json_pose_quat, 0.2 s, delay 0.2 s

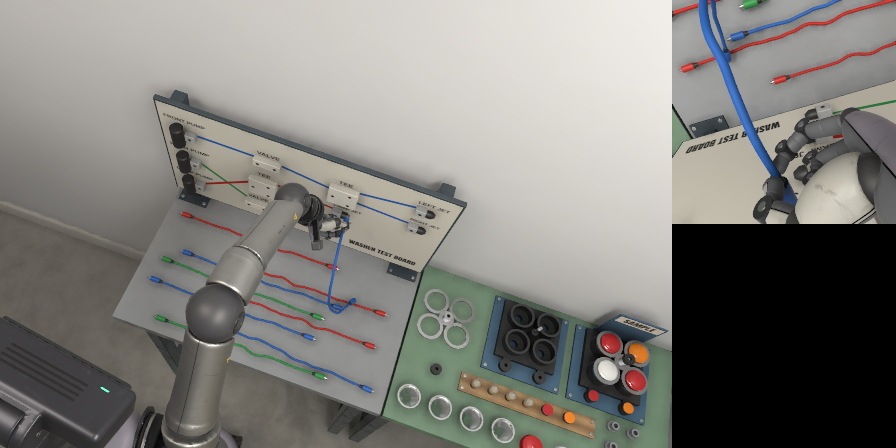R 568 -377 295, 25 -89 -39, 8 42 -91, 0, tips 16 30 91, 19 45 93, 5 38 52, -8 37 46. Base. Camera 4 -310 1443, 45 -3 -89, 15 -98 11
{"arm": {"position": [0.568, -0.377, 0.295], "rotation": [0.127, -0.035, 0.832, -0.538], "gripper": 0.000, "thumb": [0.016, 0.030, 0.091], "index": [0.019, 0.045, 0.093], "middle": [0.005, 0.038, 0.052], "ring": [-0.008, 0.037, 0.046]}, "base": [0.000, 0.000, 0.000]}

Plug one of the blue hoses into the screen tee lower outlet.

{"arm": {"position": [0.582, -0.370, 0.286], "rotation": [0.136, -0.043, 0.829, -0.541], "thumb": [0.016, 0.038, 0.087], "index": [0.018, 0.038, 0.088]}}
